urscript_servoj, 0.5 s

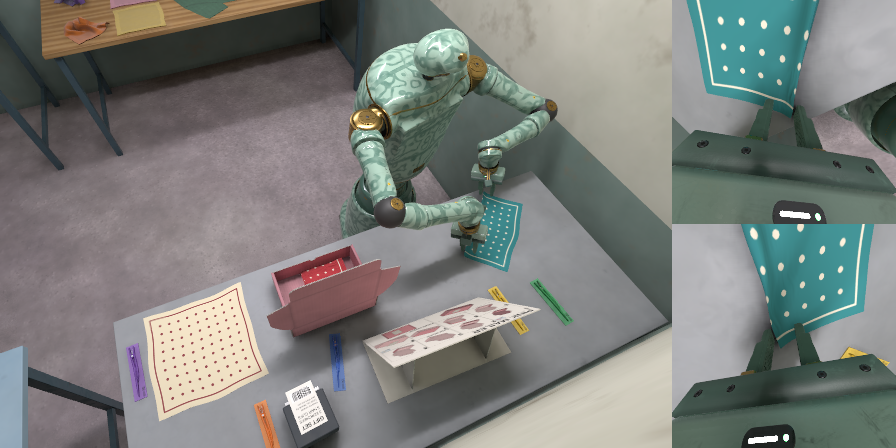R joints 97 30 -107 104 -132 73 -58, 519 -91 828, 25 14 -96, 85 45 28, 30. L joints 81 39 -95 132 93 -117 71, 385 153 827, 24 12 -96, -86 -44 -27, 30. Torso joints 266. Base. Camera 790 -892 2039, -44 33 -84, 60 80 1
servoj([1.6855, 0.5312, -1.8590, 1.8066, -2.2968, 1.2729, -1.0161]) # right
rq_move(185) # right
servoj([1.4091, 0.6806, -1.6666, 2.3053, 1.6171, -2.0498, 1.2388]) # left
rq_move(186) # left
set_torso([0.266])
set_base([0.000, 0.000, 0.0000])

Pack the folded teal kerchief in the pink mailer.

servoj([1.7828, 0.5240, -1.8416, 1.8083, -2.1554, 1.3916, -1.1185]) # right
rq_move(146) # right
servoj([1.5154, 0.7047, -1.6048, 2.3320, 1.8313, -2.0290, 1.2018]) # left
rq_move(146) # left
set_base([0.000, 0.000, -0.0001])
